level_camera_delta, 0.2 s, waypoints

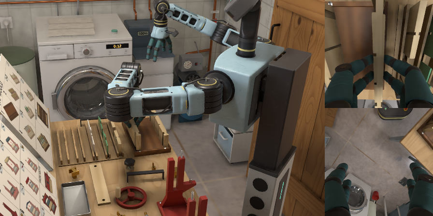R 16 727 1840, 0 100 0, -54 0 -84, 112, tips 19 -66 131, 19 66 131, -19 66 131, -19 -66 131. L -87 879 1481, 2 100 -1, -96 2 -27, 11, tips 19 13 130, 19 -14 131, -19 -14 131, -19 13 130. Base. Camera 955, 2 48 88, 100 -4 0

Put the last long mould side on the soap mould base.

R500500500500500500500 L500503501501500500489t500480490i500532481m500533481r500469481 B500500500
